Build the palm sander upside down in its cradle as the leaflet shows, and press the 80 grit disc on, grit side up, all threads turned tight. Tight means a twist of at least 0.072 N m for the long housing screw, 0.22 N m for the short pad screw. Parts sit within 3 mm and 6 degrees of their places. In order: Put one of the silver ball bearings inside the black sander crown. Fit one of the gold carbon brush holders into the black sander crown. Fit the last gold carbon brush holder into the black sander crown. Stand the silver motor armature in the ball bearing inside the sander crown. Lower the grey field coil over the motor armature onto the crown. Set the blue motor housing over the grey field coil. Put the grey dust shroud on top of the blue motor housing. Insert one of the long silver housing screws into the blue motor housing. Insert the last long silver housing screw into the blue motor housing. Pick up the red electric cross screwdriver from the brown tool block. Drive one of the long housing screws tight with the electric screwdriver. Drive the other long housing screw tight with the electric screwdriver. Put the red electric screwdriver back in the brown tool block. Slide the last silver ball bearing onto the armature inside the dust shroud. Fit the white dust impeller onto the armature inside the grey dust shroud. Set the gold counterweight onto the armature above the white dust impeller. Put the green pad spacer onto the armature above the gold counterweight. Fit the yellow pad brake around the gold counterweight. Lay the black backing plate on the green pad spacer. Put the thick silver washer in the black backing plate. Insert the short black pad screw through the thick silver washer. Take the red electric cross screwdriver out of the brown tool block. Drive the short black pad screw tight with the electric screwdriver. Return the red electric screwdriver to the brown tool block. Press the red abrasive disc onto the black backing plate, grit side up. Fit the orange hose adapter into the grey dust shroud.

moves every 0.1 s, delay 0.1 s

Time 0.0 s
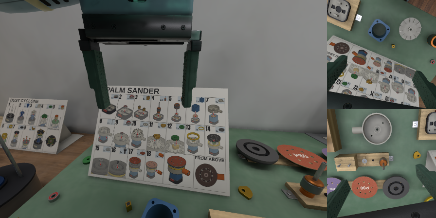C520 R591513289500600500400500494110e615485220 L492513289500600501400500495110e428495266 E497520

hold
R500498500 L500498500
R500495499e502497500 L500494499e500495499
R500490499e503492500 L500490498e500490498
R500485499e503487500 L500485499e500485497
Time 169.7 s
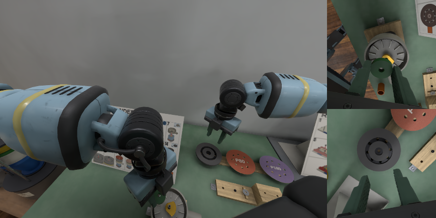C537 R551599330500600500562500422041e619534295 L499596275511599488568501573034e418524277 E484536

L512530497
L504517500
hold
hold
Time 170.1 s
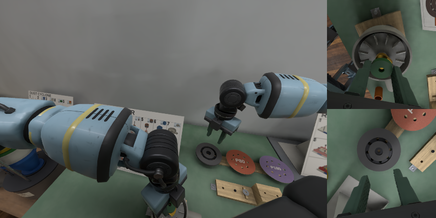C537 R551599330500600500562500422041e619534295 L503604275511599489568501573034e422529279 E484536

hold
L499501500
L499503499
L500504499
L500505499
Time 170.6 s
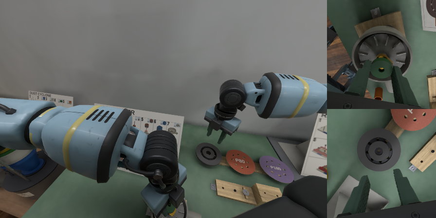C537 R551599330500600500562500422041e619534295 L503605274511599489568501573034e422529279 E484536

L500505500
L500505500
L500504500
L500504500
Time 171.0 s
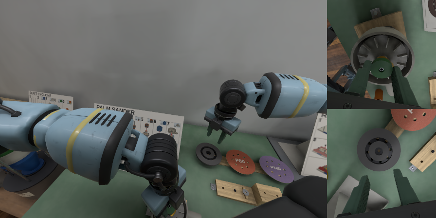C537 R551599330500600500562500422041e619534295 L503607274511599489568501573034e423530280 E484536

L500504500
L500505500
L500504500
hold
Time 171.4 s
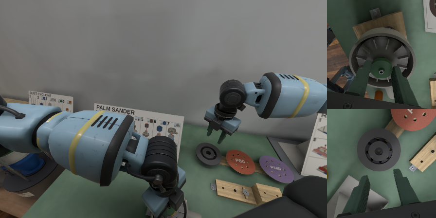C537 R551599330500600500562500422041e619534295 L503608274511599489568501573034e423531280 E484536

L500500500
hold
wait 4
R493499508500499500500 L500500500500500500510
R486499518500498500494 L499498501
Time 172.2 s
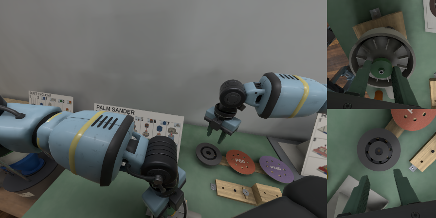C537 R550598332500600500563500422041e618534297 L503608274511599489568501573043e423531280 E484536

R478508529500496500500 L496489502
R472518536500493500493 L489480505501503501500
R468524540500491500500e459504529 L472479512502511501500
R467525541500490500496e454505528 L455483519502519502500
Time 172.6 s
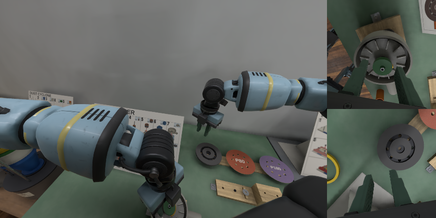C537 R538605346500600500570500428028e603534308 L496602277509599490573500568044e416528277 E484536

R467525541501490500500 L444487524503525503500
R468526541501490500500 L440489525505529503500
R470528540501491500500 L440490526505532502500
R473530535501493500500 L441491526505532501500
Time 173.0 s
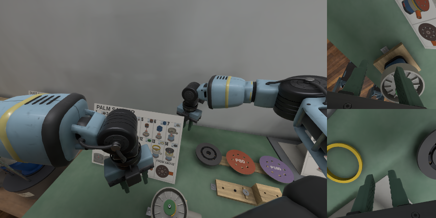C537 R524617363500600499579500439024e582541317 L471596288502600494595500532044e398527268 E484536

R481528524501495500500 L442493526505529501500
R489523513 L446497524505524501500
R497514506e490506502 L460506517503516501500e477505481
L476514510501507500500
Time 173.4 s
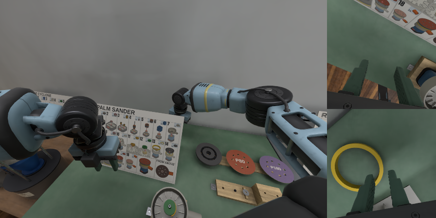C537 R519627370500600500582500443024e572548319 L449596297500600500600500497044e384530258 E484536

L489510505501502500500
R500500500 L497504502
hold
hold
R501509500
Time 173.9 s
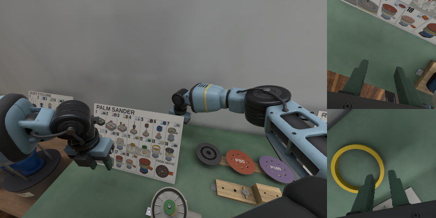C537 R519627370500600500582500443024e572548319 L446598298500600500600500496044e382531257 E484536

R501518500
R500523500
R500523501
R501521501
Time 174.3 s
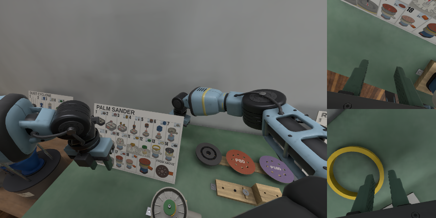C537 R519634370500600500582500443024e570553319 L446598298500600500600500496044e382531257 E484536

R500515501500500500476
R499507500
hold
hold
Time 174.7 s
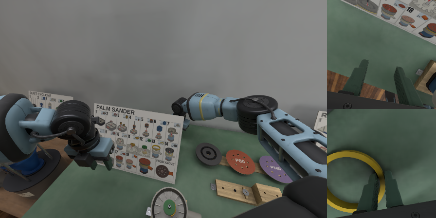C537 R519640370500600500582500443008e569556319 L446598298500600500600500496044e382531257 E484536

hold
hold
R503487497500499500500
R507473493500497500500e517479499
R516465483500491500500e531472496
